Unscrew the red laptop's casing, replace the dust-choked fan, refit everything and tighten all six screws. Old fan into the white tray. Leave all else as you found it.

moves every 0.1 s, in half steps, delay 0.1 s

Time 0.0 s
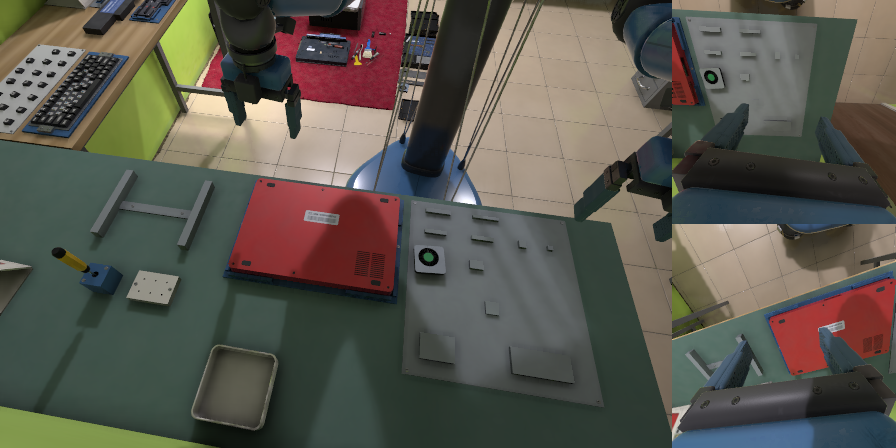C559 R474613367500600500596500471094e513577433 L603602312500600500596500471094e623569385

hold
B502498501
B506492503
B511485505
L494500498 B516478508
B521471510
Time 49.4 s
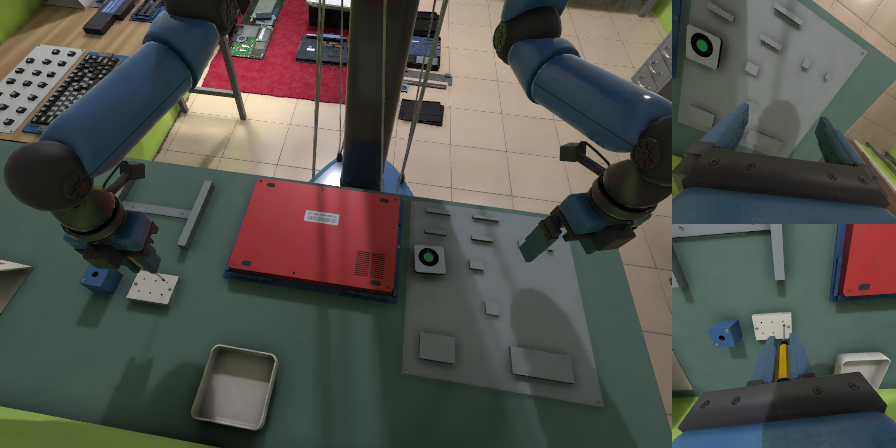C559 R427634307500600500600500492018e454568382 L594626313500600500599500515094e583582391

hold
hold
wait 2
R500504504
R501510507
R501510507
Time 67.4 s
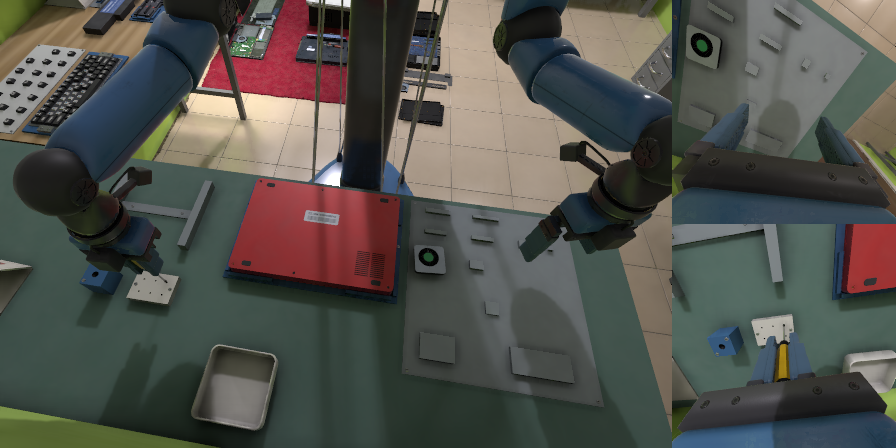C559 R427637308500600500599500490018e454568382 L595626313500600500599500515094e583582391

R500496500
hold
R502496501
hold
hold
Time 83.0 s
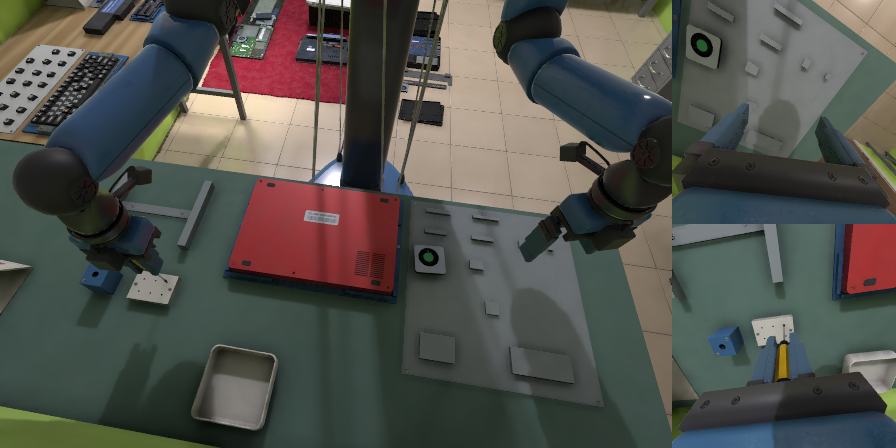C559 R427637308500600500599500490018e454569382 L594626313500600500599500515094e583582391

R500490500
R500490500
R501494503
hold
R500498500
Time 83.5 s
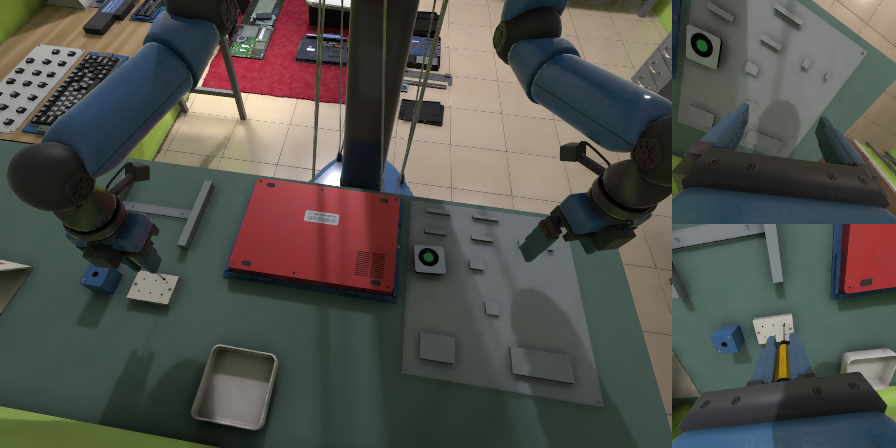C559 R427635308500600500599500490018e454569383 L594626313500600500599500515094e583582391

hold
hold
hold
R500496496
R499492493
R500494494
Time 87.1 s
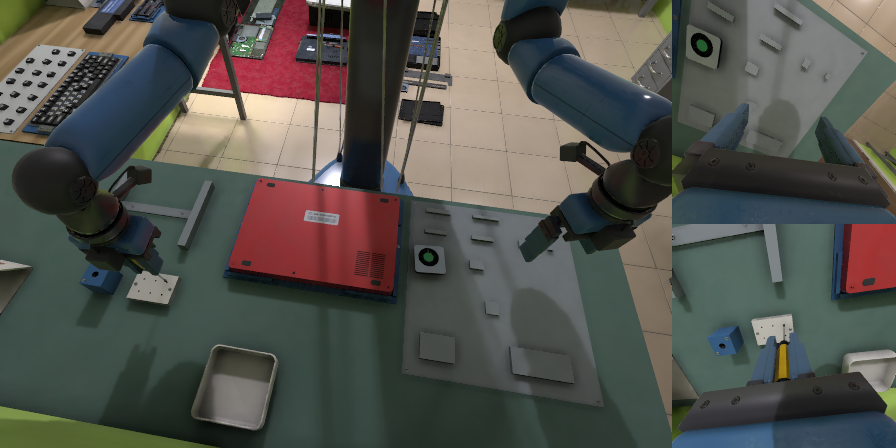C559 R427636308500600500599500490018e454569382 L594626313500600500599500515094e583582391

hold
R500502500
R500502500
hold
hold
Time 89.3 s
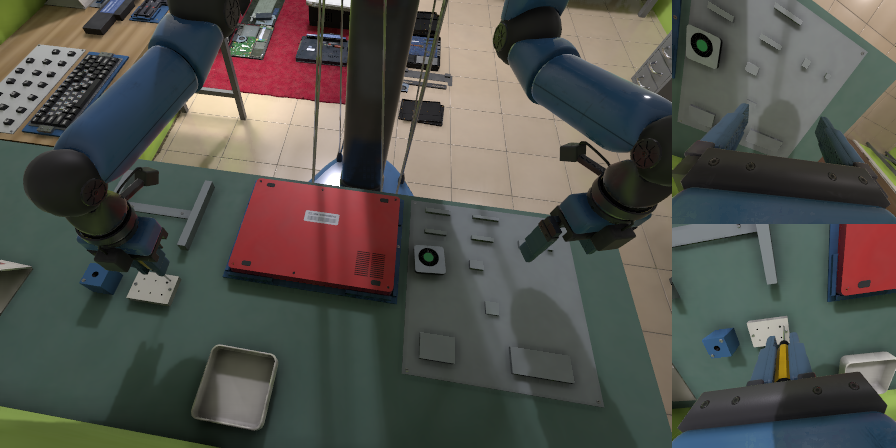C559 R429637308500600500599500490018e456569383 L594626313500600500599500515094e583582391

R504484501
hold
hold
hold
hold
R500498500
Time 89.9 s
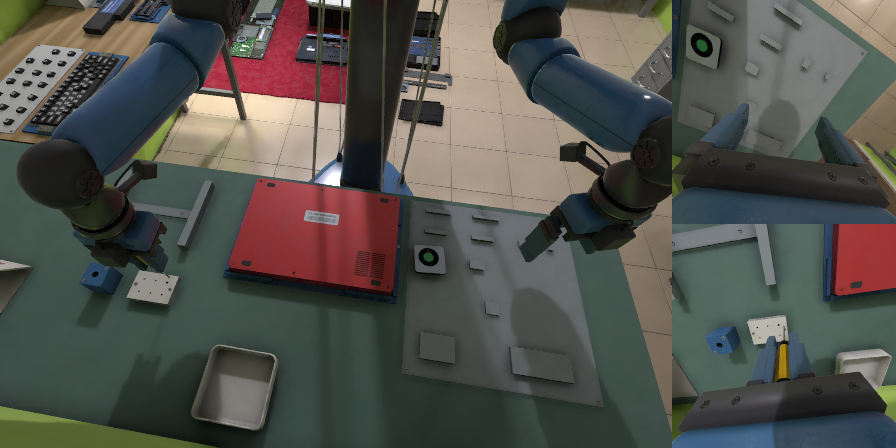C559 R430634308500600500599500490018e456570384 L594626313500600500599500515094e583582391

hold
R501498498
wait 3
R508484501500524500500
R518472503500550500500
R531476504500564500500
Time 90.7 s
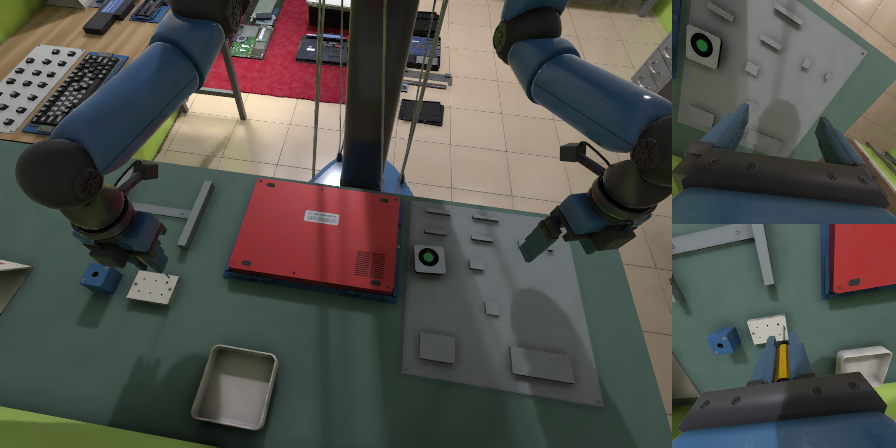C559 R431632308500600500598500482018e456570384 L594626313500600500599500515094e583582391

R543486504500570500500
R552492506500574500500
R556498505500576500500
R558500506500576500500
R558500506500576500500
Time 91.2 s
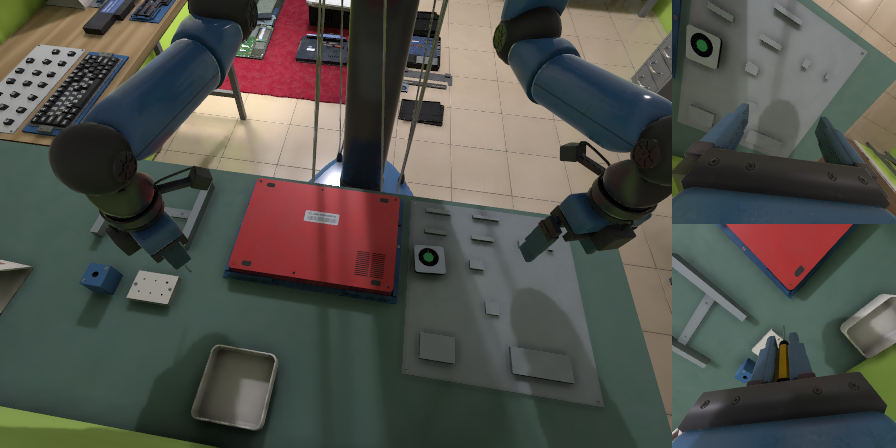C559 R443629309500600500566500425018e462573387 L594626313500600500599500515094e583582391

R558500506498576499500
R556498505498576499500
R556500505500576500500
R558500506501576498500
R558500506501576498500
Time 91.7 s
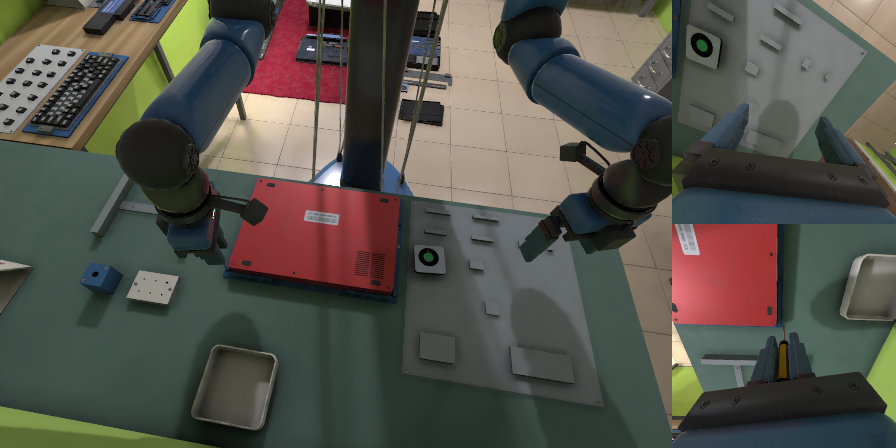C559 R460629311500600500492500400018e469576391 L594626313500600500599500515094e583582391

R556500505500576500500
R556500505500574500500
R556502505500576500500
R556504505498576499500
R554506504498574499500
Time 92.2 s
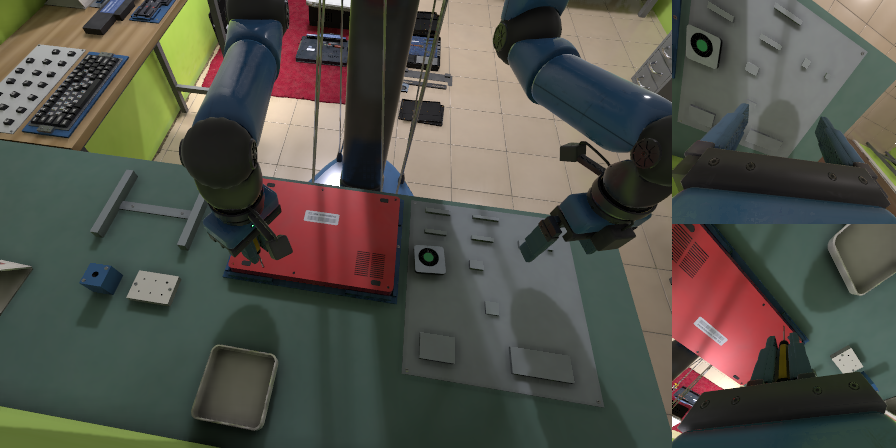C559 R474629312500600500433500425018e474576392 L594626313500600500599500515094e583582391

R546506503501562498500
R535506503501548498500
R521504502500528500500
hold
hold
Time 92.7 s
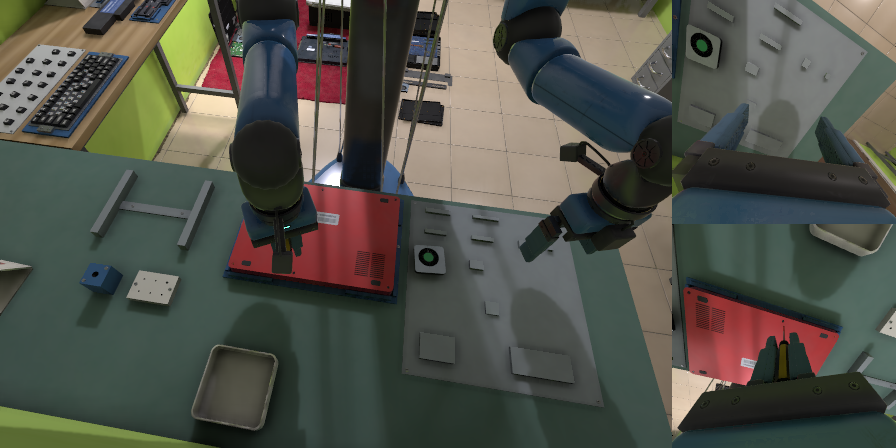C559 R486631313500600500405500468018e477577393 L595626313500600500599500515094e583582391

hold
R499506497
R501516496
R501516496
R501512498
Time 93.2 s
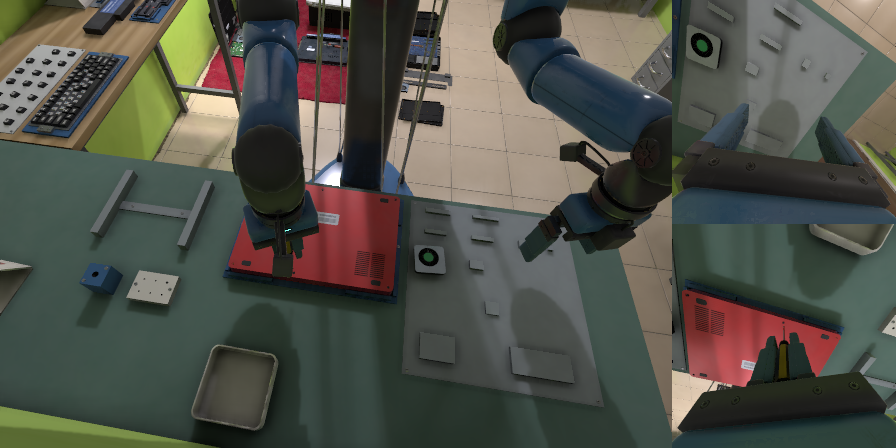C559 R486633313500600500405500468018e477576392 L594626313500600500599500515094e583582391

R500508500
R500506500
R499504502
R500504500
hold
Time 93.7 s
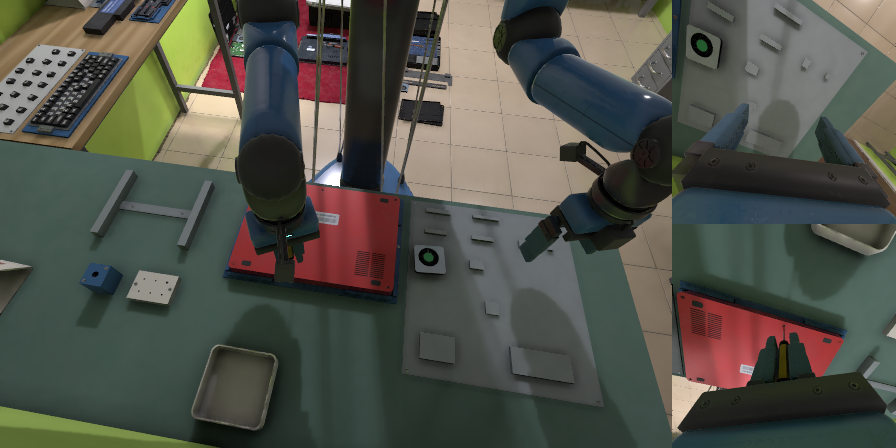C559 R486635312500600500405500468018e477576392 L594626313500600500599500515094e583582391

hold
hold
R500502500500454500500
R500502500500408500500
R500502500500392500500
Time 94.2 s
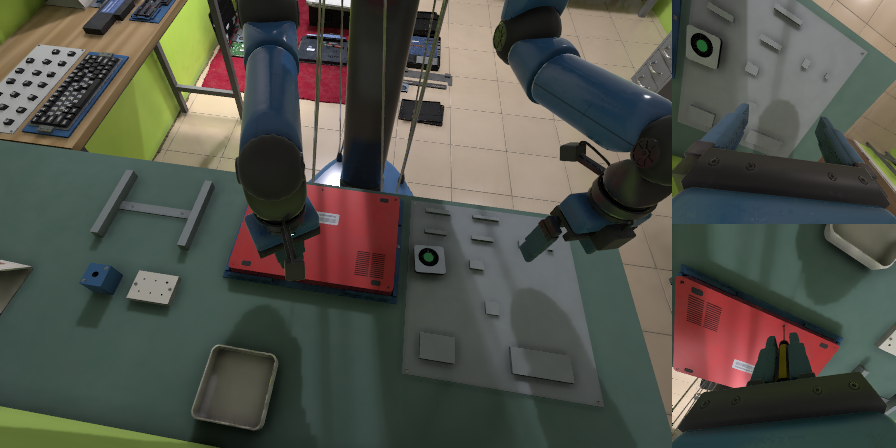C559 R486635312500600500416500446018e477576392 L594626313500600500599500515094e583582391

R500502500500390500500
R500502500500390500500
R499502502500390500500
R500502500500390500500
R500502500500390500500
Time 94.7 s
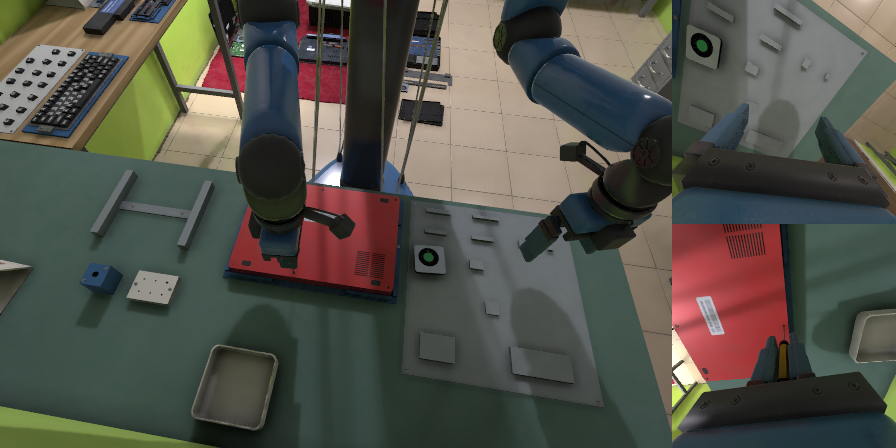C559 R486635312500600499504499400018e477576392 L594626313500600500599500515094e583582391

R500502500500390500500
R500502500500390500500
R500502500500390500500
R500502500502392501500
R500502500502392501500
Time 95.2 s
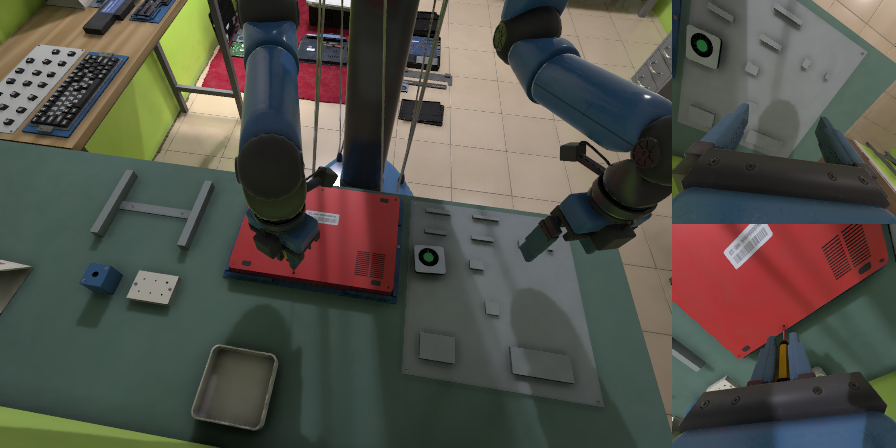C559 R486635312500600500593500463018e477576392 L595626313500600500599500515094e583582391

R499502502500390500500
R499502502500390500500
R499502502500392500500
R500502500500392500500
R500502500500392500500
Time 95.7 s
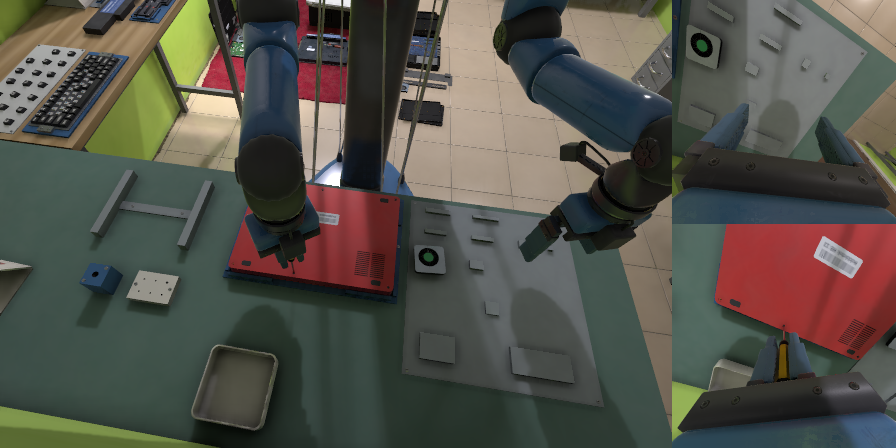C559 R486635312501600500585500553018e477576392 L595626313500600500599500515094e583582391

R500502500499390502500
R500502500499390502500
R499502502500390500500
R499502502500390500500
R499502502500392500500
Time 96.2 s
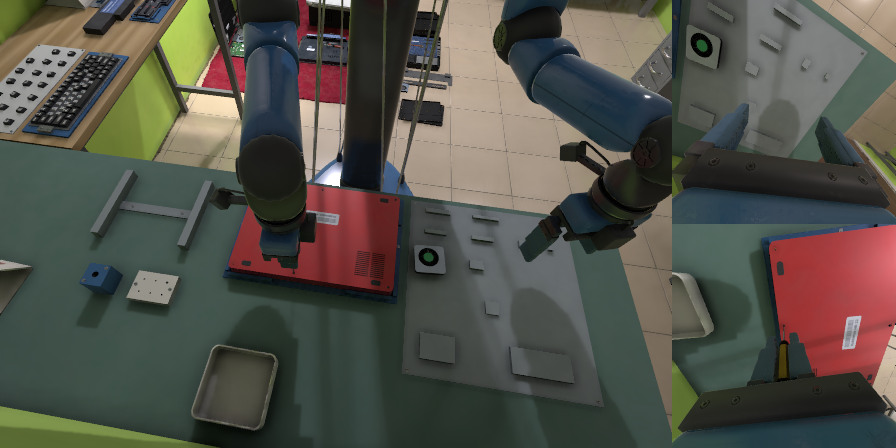C559 R486635312500600500486500599018e477576392 L595626313500600500599500515094e583582391

R500502500500392500500
R500502500500390500500
R500502500500390500500
R500502500500390500500
R500502500500398500500
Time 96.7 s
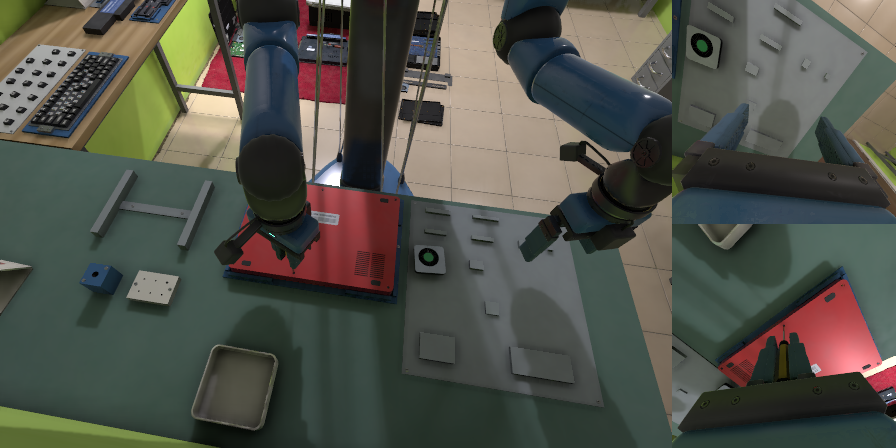C559 R486635312500600500407500538018e477576392 L594626313500600500599500515094e583582391

R500502500498438499500
R500502500498478499500
hold
hold
R500498500
R500492500500510500500
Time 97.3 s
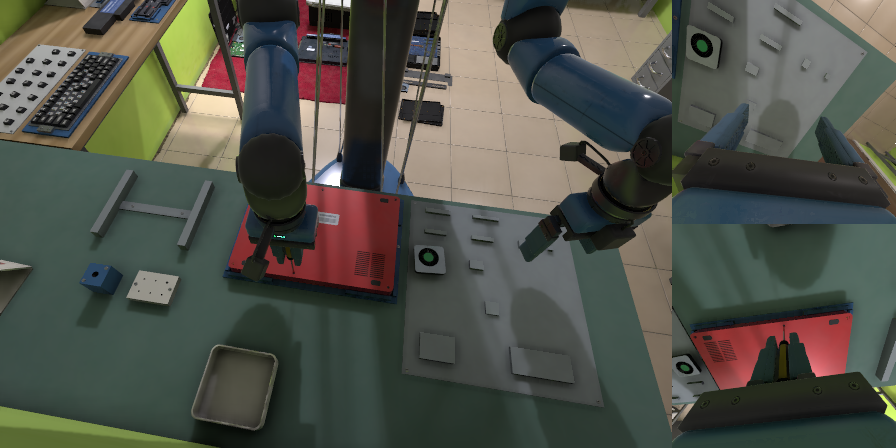C559 R486635312500600499401500510018e477576392 L594626313500600500599500515094e583582391

R500492500500548500500
R500498500500588500500
R500500500500606500500
R500498500500608500500
R500498500500608500500
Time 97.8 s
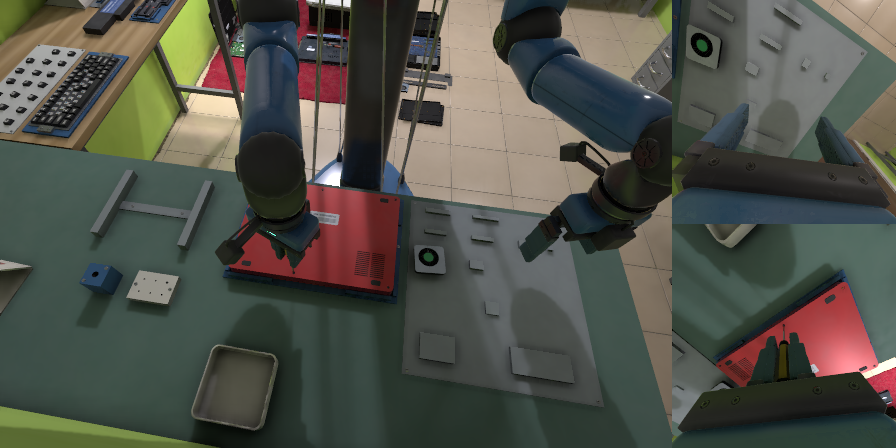C559 R486634312500600499428500570018e477576392 L594626313500600500599500515094e583582391

R501500498500608500500
R501500498501608498500
R500498500501610498500
R499498502500610500500
R499500502500608500500
